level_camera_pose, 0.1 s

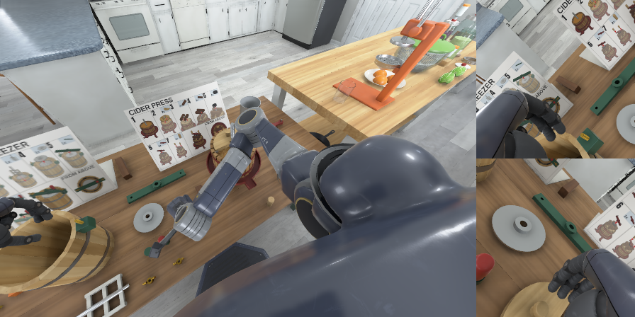R -198 600 162, 0 100 0, -74 0 67, 32, tips 15 23 125, 21 70 125, 4 70 125, -12 71 122, -27 73 109. L -448 378 81, 0 100 0, 30 0 -95, 28, tips 15 -25 124, 24 -68 126, 6 -68 125, -10 -40 66, -22 -39 59. Base. Head -32 54. Camera 671, 0 81 58, 100 0 0
R450650291500600500426500567032t500500500i500500500m500500500r500500500l500500500 L388595270500600500530500405028t500500500i500500500m500500500r500500500l500500500 B500500500 E500500

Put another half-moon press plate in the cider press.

R450653290500600500426500567031t500501500 Lr500500499l501500499
